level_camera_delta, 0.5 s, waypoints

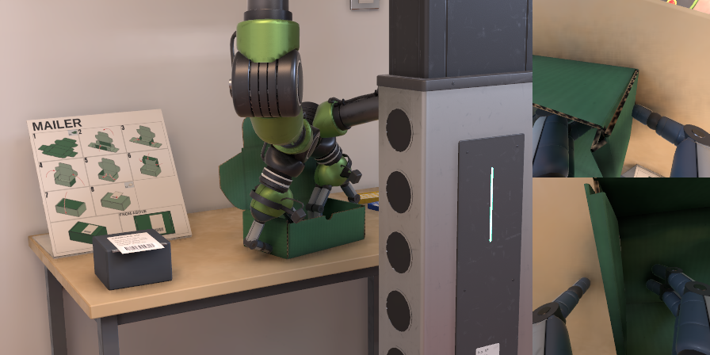R 136 473 1800, 2 100 -2, -77 0 -64, 81, tips 0 -52 146, 12 50 147, -12 42 146. L 7 479 1649, 7 92 38, -78 28 -55, 16, tips 0 20 129, 12 -14 128, -12 -12 129. Base. Camera 492, -1 20 98, 100 3 0

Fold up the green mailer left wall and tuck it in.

R504510498502500496504t500500500i500505500m500504502 L500498501500500500484t500485493i500508496m500518487 B500500500
